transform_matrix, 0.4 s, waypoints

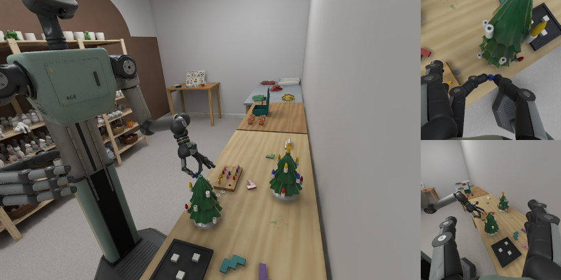R 533 -282 492, 22 97 -11, 97 -23 -3, 126, tips 0 -75 145, 23 74 147, 0 74 147, -23 74 147. L 494 186 168, 48 -22 -85, -40 -92 1, 9, tips 0 13 145, 23 -88 140, 0 -13 147, -23 -87 140. Base. Camera 1010 -387 688, -53 73 -42, 83 55 -9
right matrix: 0.056 0.973 0.222 0.533 0.102 -0.227 0.969 -0.282 0.993 -0.031 -0.112 0.492; gripper: 0.126; thumb: 0.000 -0.075 0.145; index: 0.023 0.074 0.147; middle: 0.000 0.074 0.147; ring: -0.023 0.074 0.147
left matrix: 0.778 -0.399 0.485 0.494 -0.333 -0.917 -0.220 0.186 0.533 0.010 -0.846 0.168; gripper: 0.009; thumb: 0.000 0.013 0.145; index: 0.023 -0.088 0.140; middle: 0.000 -0.013 0.147; ring: -0.023 -0.087 0.140
base: 0.000 0.000 0.000

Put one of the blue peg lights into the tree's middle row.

right matrix: 0.056 0.973 0.222 0.534 0.104 -0.227 0.968 -0.281 0.993 -0.031 -0.114 0.492
left matrix: 0.773 -0.415 0.480 0.508 -0.347 -0.910 -0.228 0.153 0.531 0.009 -0.847 0.167; gripper: 0.000; thumb: 0.000 0.009 0.144; index: 0.023 -0.088 0.139; middle: 0.000 -0.008 0.145; ring: -0.023 -0.088 0.140
